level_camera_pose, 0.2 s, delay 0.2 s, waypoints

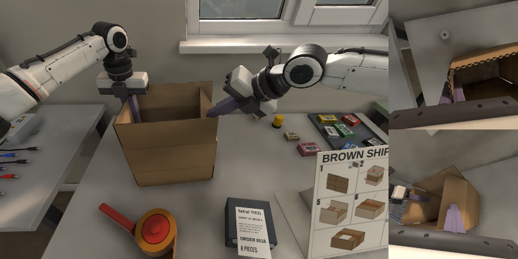R 52 321 415, -56 72 40, 79 62 -1, 0. L -196 386 452, 0 100 0, 100 0 0, 3. Base. Head 0 43. Camera 576, 0 68 73, 100 0 0
R513580354444572540579562499000 L451596363500600500600500500003 B500500500 E500500

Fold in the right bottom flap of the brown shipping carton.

R506589347443572540579562499000 L451597363500600501600500500043
